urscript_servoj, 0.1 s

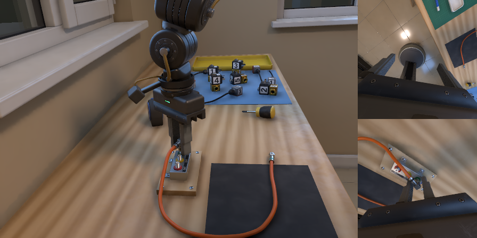R joints -62 128 27 86 -50 19 120, 505 -545 51, 0 0 -100, 2 -100 0, 24. L joints 144 -5 -126 99 -39 47 -162, 457 -5 306, 0 0 -100, 0 -100 0, 110. Torso joints 747. Camera 843 -66 370, -53 -75 -40, -80 60 -6
servoj([-1.0844, 2.2313, 0.4702, 1.5050, -0.8807, 0.3322, 2.0996]) # right
rq_move(200) # right
servoj([2.5188, -0.0906, -2.2050, 1.7277, -0.6811, 0.8269, -2.8196]) # left
rq_move(0) # left
set_torso([0.747])

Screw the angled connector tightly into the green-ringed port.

servoj([-1.0850, 2.2310, 0.4708, 1.5047, -0.8808, 0.3324, 2.1016]) # right
